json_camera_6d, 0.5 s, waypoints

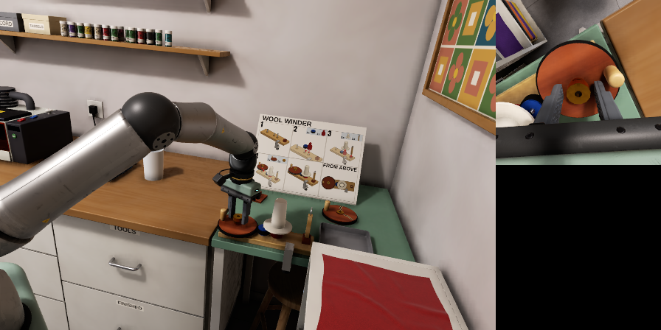R -28 153 966, -8 93 37, -78 -29 55, 40. Base. Camera 1338, 8 -93 -37
{"arm": {"position": [-0.028, 0.153, 0.966], "rotation": [-0.619, 0.242, -0.748, -0.782, -0.286, 0.555], "gripper": 0.040}, "base": [0.000, 0.000, 0.000]}

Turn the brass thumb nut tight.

{"arm": {"position": [-0.028, 0.153, 0.966], "rotation": [-0.623, 0.240, -0.744, -0.778, -0.288, 0.558], "gripper": 0.000}, "base": [0.000, 0.000, 0.000]}
